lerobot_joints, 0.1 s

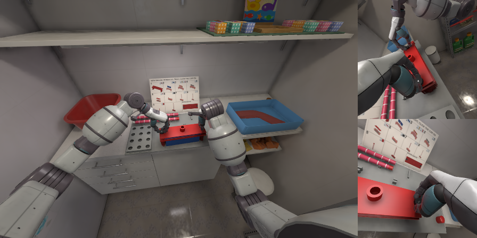R joints 27 16 -10 117 3 -100 28, 645 -233 992, -1 1 -100, 96 -28 -1, 17, tips 15 38 152, 30 72 154, 5 78 155. L joints 55 30 -47 96 78 -80 -41, 638 27 994, 0 0 -100, -3 100 0, 13, tips 20 -39 152, 28 -79 156, 5 -64 152. Torso joints 564. Base. Head -8 42. Camera 117 -11 1551, 73 -10 -67, -14 -99 0
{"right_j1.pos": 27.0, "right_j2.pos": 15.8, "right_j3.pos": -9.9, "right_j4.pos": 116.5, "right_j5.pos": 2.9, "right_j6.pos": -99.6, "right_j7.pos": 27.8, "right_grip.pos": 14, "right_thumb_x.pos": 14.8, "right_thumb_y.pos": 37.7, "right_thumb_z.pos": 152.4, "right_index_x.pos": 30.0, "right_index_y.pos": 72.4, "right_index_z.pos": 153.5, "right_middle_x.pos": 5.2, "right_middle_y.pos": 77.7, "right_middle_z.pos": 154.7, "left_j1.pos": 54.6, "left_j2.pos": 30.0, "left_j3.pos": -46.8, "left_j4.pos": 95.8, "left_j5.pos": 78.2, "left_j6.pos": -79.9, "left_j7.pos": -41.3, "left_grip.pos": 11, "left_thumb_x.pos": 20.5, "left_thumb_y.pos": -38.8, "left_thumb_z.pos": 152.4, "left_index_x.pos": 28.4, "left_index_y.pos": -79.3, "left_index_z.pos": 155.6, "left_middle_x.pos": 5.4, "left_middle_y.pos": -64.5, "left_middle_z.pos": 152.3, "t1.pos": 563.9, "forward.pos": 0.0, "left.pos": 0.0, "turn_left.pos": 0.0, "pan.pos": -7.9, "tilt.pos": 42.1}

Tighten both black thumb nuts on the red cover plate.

{"right_j1.pos": 26.8, "right_j2.pos": 15.5, "right_j3.pos": -10.0, "right_j4.pos": 116.3, "right_j5.pos": 1.8, "right_j6.pos": -99.8, "right_j7.pos": 28.8, "right_grip.pos": 2, "right_thumb_x.pos": 30.6, "right_thumb_y.pos": 71.6, "right_thumb_z.pos": 139.4, "right_index_x.pos": 29.1, "right_index_y.pos": 55.9, "right_index_z.pos": 146.8, "right_middle_x.pos": 6.3, "right_middle_y.pos": 63.5, "right_middle_z.pos": 148.8, "left_j1.pos": 54.6, "left_j2.pos": 30.0, "left_j3.pos": -46.9, "left_j4.pos": 95.9, "left_j5.pos": 78.2, "left_j6.pos": -80.0, "left_j7.pos": -41.2, "left_grip.pos": 0, "left_thumb_x.pos": 25.3, "left_thumb_y.pos": -69.4, "left_thumb_z.pos": 141.3, "left_index_x.pos": 28.9, "left_index_y.pos": -50.2, "left_index_z.pos": 144.4, "left_middle_x.pos": 6.4, "left_middle_y.pos": -60.3, "left_middle_z.pos": 150.1, "t1.pos": 564.2, "forward.pos": 0.1, "left.pos": -0.1, "turn_left.pos": 0.0, "pan.pos": -7.9, "tilt.pos": 42.1}
